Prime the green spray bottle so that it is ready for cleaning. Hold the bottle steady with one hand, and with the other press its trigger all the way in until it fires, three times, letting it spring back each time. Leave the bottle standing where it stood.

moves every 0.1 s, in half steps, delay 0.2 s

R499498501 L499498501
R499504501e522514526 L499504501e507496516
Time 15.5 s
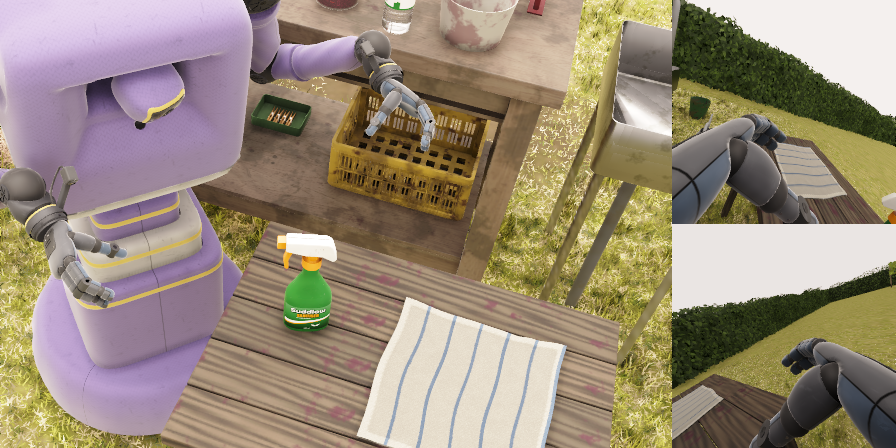C547 R436747449586549488494485401083t517489604i526592607m507592607e338761509 L550735526474540412405506531083t517511604i526408607m507408607e486759608

R499516501e554536564 L500516500e515492538
R500526503e571546576 L501524501e518494547
R499522501e570538569 L500520503e516492543
Re559520552 L497506503e514486534
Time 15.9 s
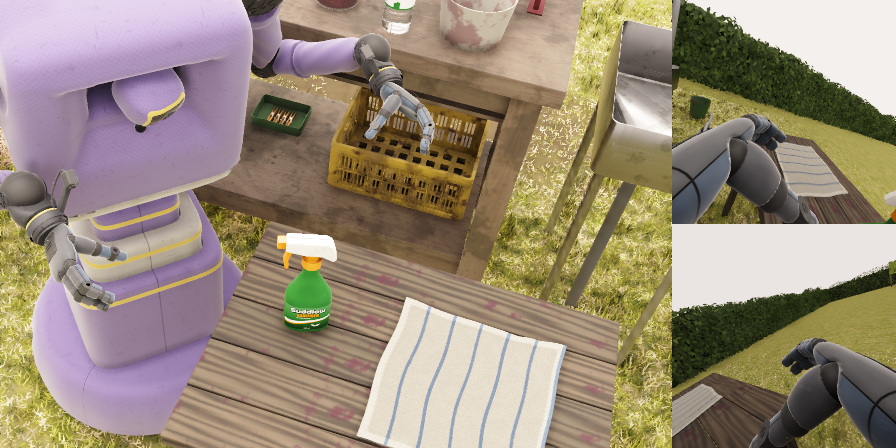C547 R436751449586549488494486401083t517489604i526592607m507592607e347767520 L550739526474540412405506531083t517511604i526408607m507408607e488758615

R499496501e494498494 L497496503
R500506503e472498474
hold
hold
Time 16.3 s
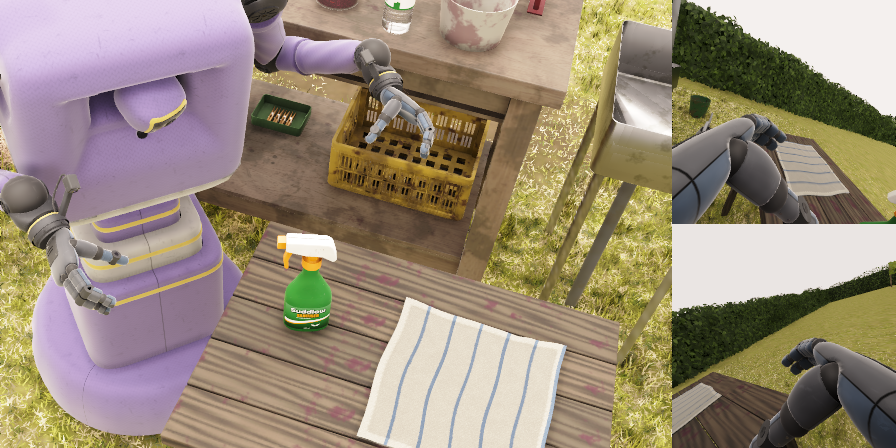C547 R436752449586549488494486401083t517489604i526592607m507592607e350769523 L550739526474540412405506531083t517511604i526408607m507408607e488757616

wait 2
L501498501e514482523
Le528458551
L500496503500500500500
hold
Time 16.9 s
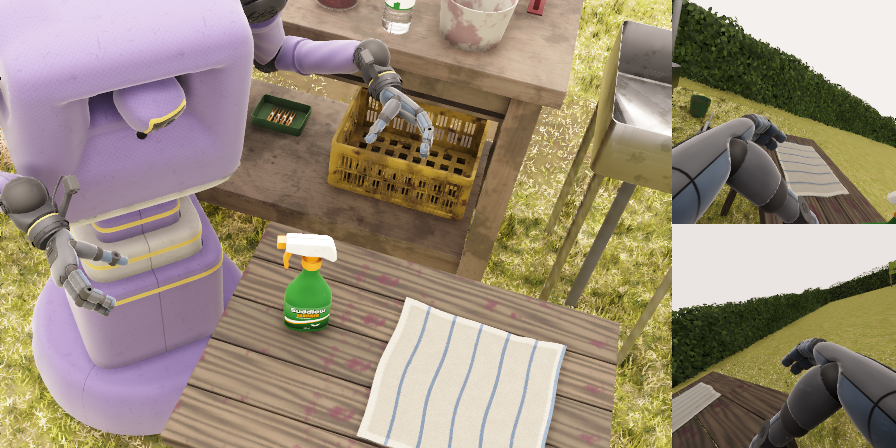C547 R436752448586549488494486401083t517489604i526592607m507592607e350769523 L550739525474539412405506530083t517511604i526408607m507408607e488758616

hold
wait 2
L500498503500500500500
Le497510486
Le493516476
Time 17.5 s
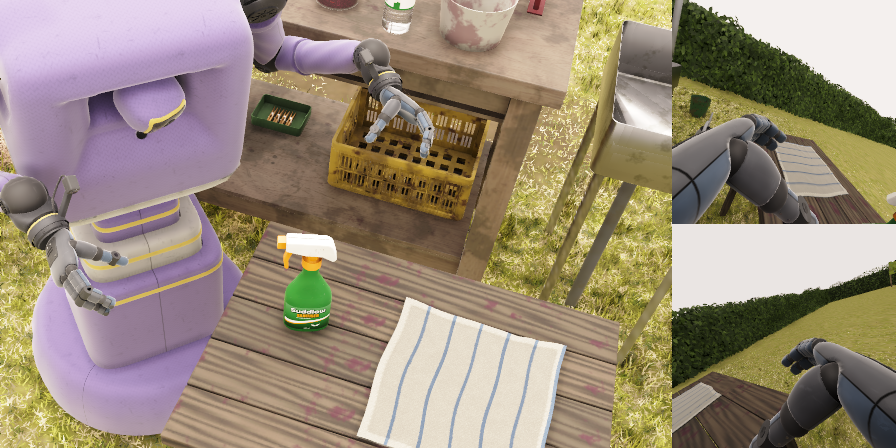C547 R436752449586549488494486401083t517489604i526592607m507592607e350769523 L550739525474539411405506530083t517511604i526408607m507408607e488757616

Le493516476
L497498500
R499498501
hold
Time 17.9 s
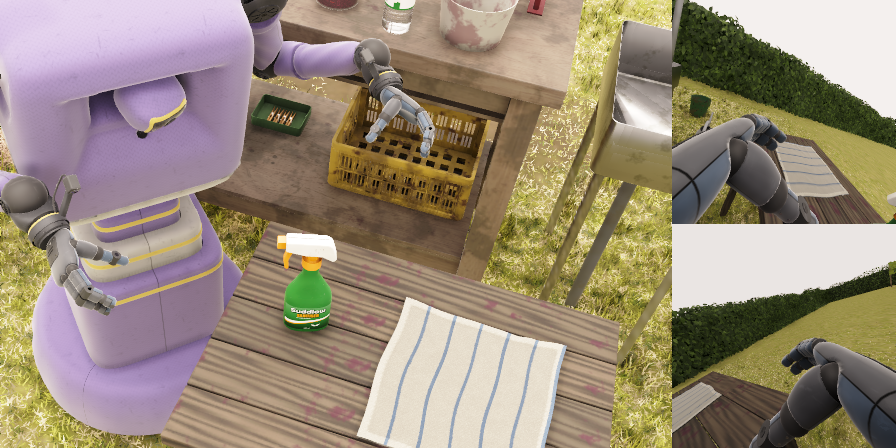C547 R436752449586549488494486401083t517489604i526592607m507592607e350769523 L550739526474539411405505530083t517511604i526408607m507408607e487760612

hold
hold
Le495514477
Le486526455
Le485528445
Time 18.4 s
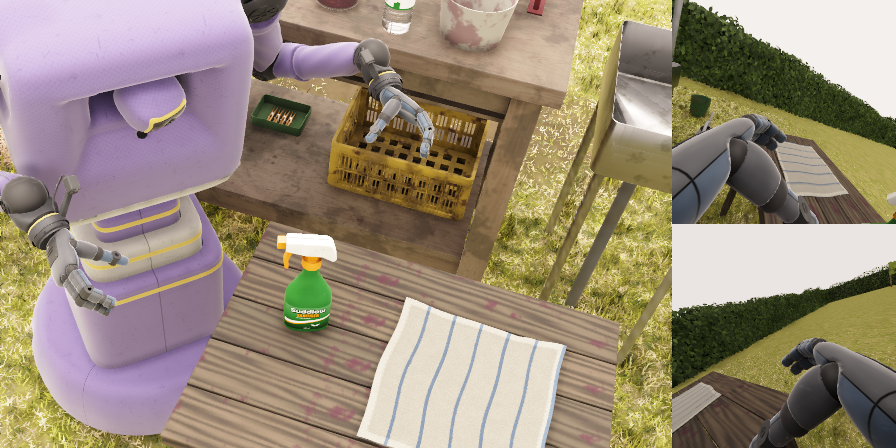C547 R436752449586549488494486401083t517489604i526592607m507592607e350769523 L550739526474539411405505530083t517511604i526408607m507408607e486761611

L497498500e488524450
Le493514470
hold
hold
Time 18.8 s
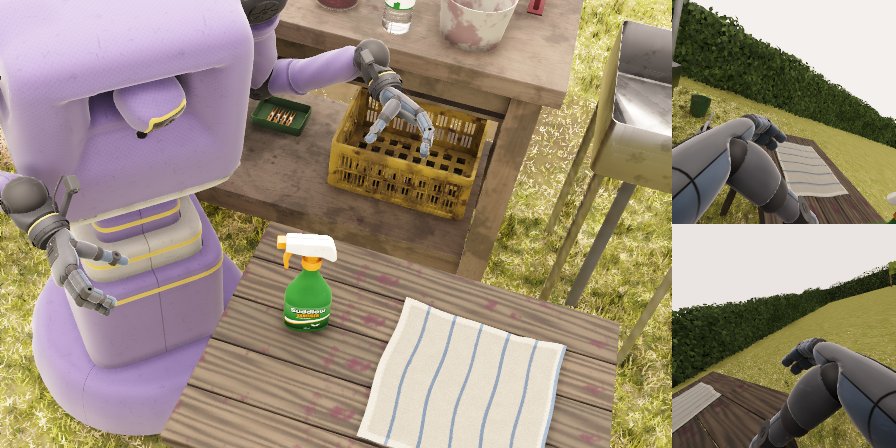C547 R436752449586549488494486401083t517489604i526592607m507592607e350769523 L550739525474539411405506530083t517511604i526408607m507408607e484766601

hold
hold
Le510486530
L500496503e519468565
Le526456578
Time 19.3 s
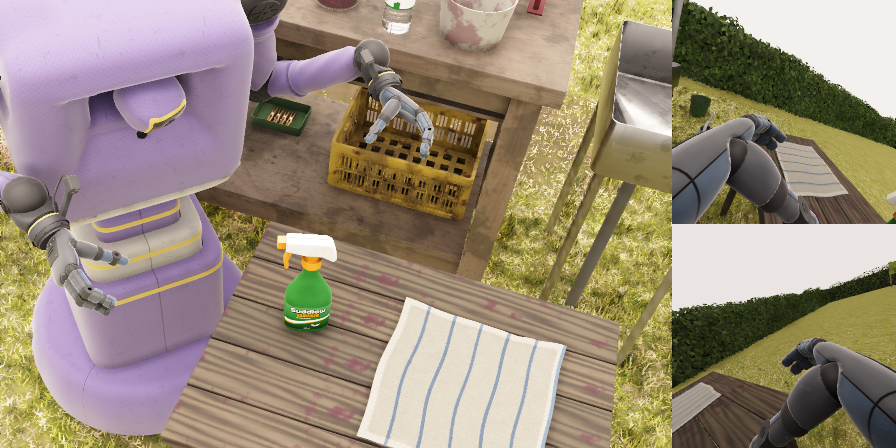C547 R436752449586549488494486401083t517489604i526592607m507592607e350769524 L550739525474539411405506530083t517511604i526408607m507408607e484765604

Le530450577
Le532446573
L499498501e536440568
R499496504 L500496503499500499500
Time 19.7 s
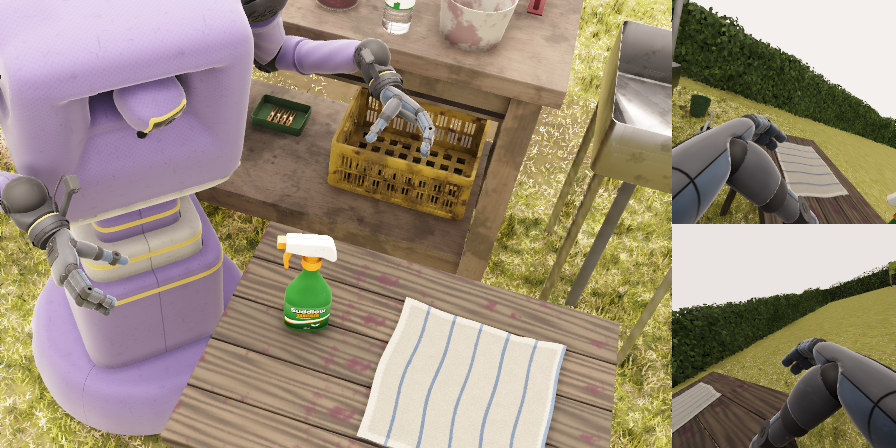C547 R436753448586549488494486401083t517489604i526592607m507592607e350769523 L550739525474538411405505530083t517511604i526408607m507408607e488757616

hold
hold
L499498504
hold
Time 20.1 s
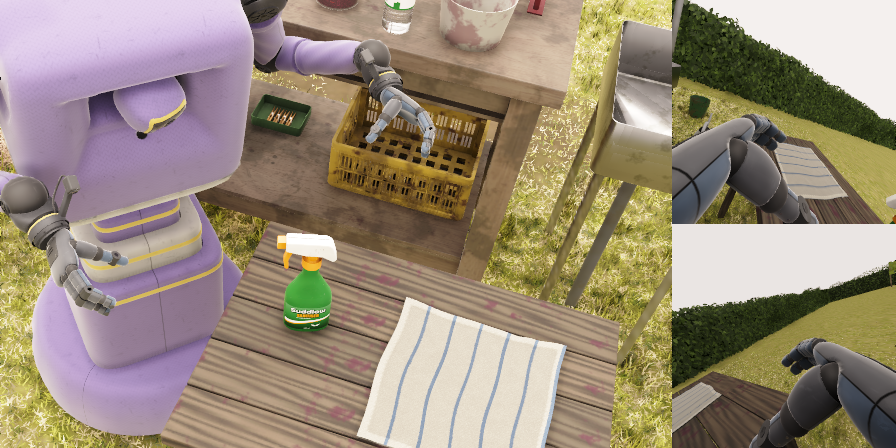C547 R436752449586549488494486401083t517489604i526592607m507592607e350768524 L550739525474537411405506530083t517511604i526408607m507408607e488757616

hold
L497502500500500503500
L494506491503498506500
L493510482504498507500e510506487
L490516470503498509500e513506487
R500498500 L488520462504498510500e514510483
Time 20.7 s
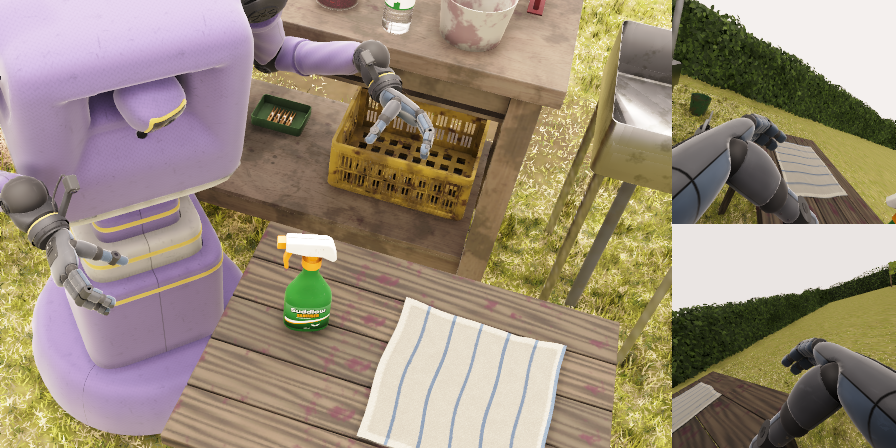C547 R436752449586549488494486401083t517489604i526592607m507592607e350768524 L550740524474538411404503529083t517511604i526408607m507408607e489758615

L485522456506498511500e517512478
L481520452505496514500e519512476
L478522449505494514500e519512473
L475520446506492511500e522512471
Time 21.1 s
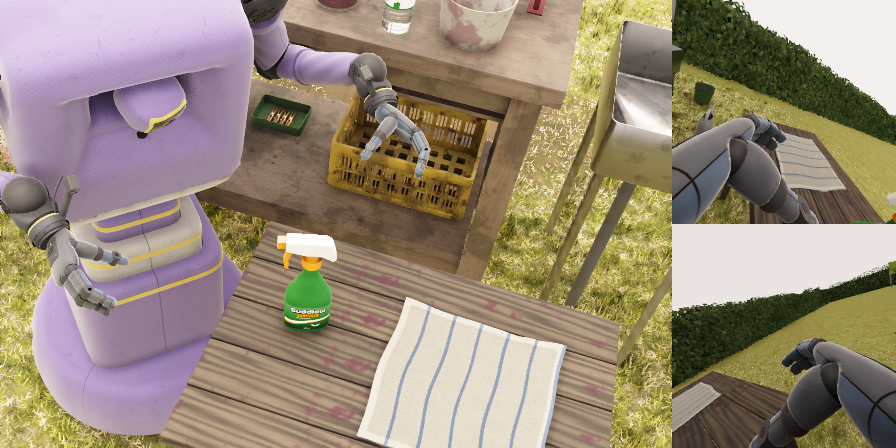C547 R436752449586549488494486401083t517489604i526592607m507592607e350769524 L547745515472539412404494528083t517511604i526408607m507408607e492760611

L474516444506490511500e522512468
L472510446504490510500e522510468
L472506449501488507500e522508468
L472502452499488504500e522508471
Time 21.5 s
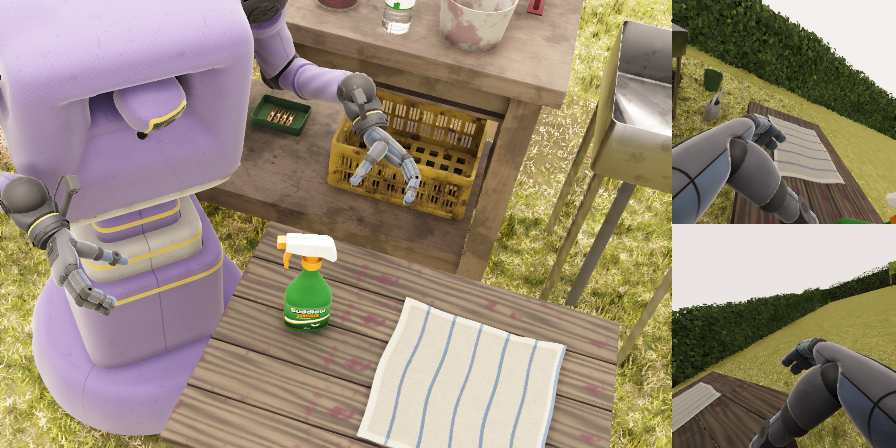C547 R436752449586549488494486401083t517489604i526592607m507592607e350768524 L542749503474539412404484521083t517511604i526408607m507408607e497763604

L472494454496488504500e520508469
L472490460494488503500e519506471
L472488466492488500500e517504475
L475484471492488500500e517504478
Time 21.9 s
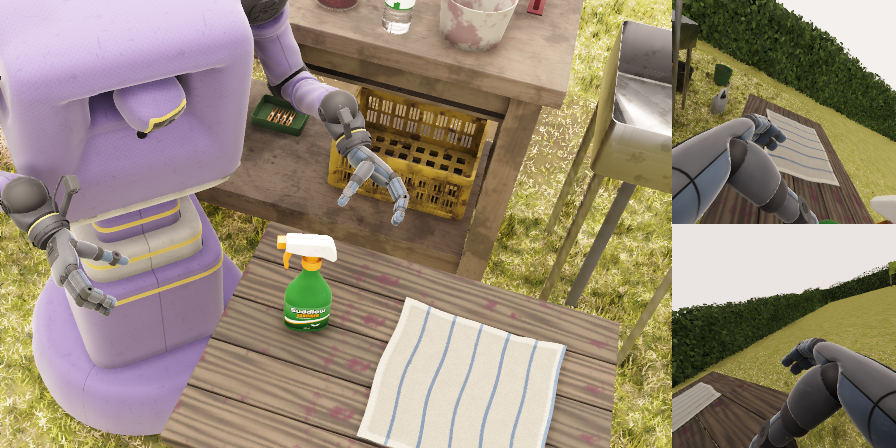C547 R436752449586549488494486401083t517489604i526592607m507592607e350768524 L536749491482536409403480511083t517511604i526408607m507408607e501764598

L478482477492490500500e514502478
L480484483490492498500e512502483
L483486486492494500500e510502487
L487488490494498500500e509500489
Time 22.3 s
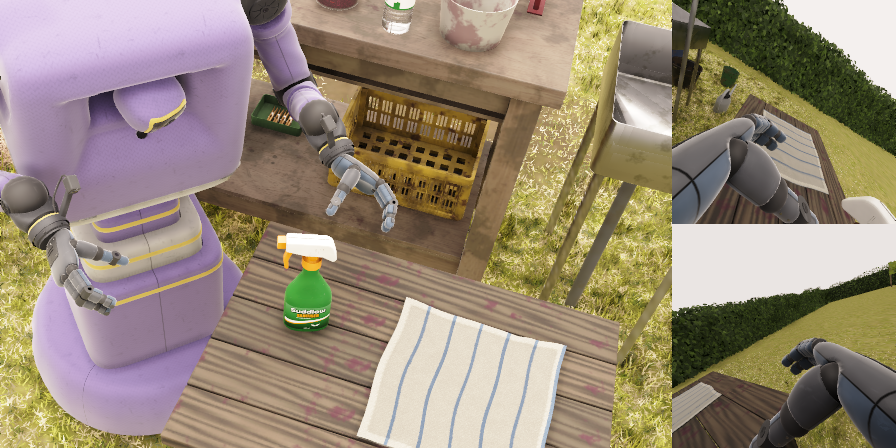C547 R436752449586549488494486401083t517489604i526592607m507592607e350769524 L532746486489531406402481505083t517511604i526408607m507408607e504765594

L493490496496498499500e504500493
L497496500
hold
hold
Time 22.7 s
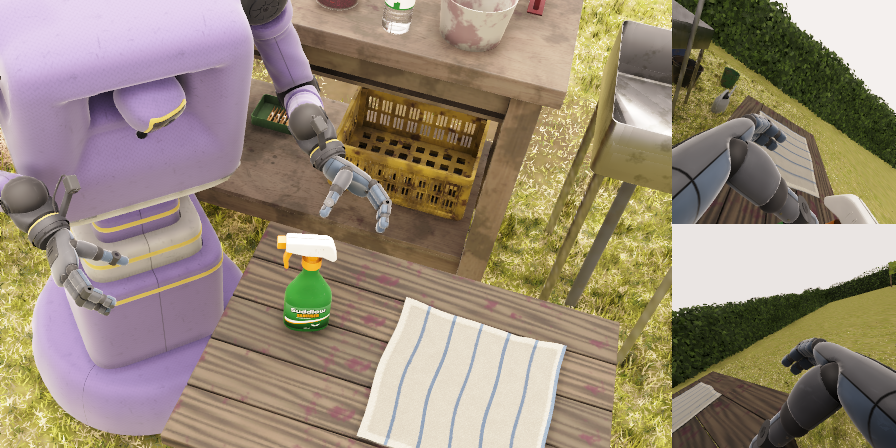C547 R436752449586549488494486401083t517489604i526592607m507592607e350769524 L530745484492527404402482503083t517511604i526408607m507408607e505765593

hold
hold
L497496503
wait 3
Re492500489
Re471496467
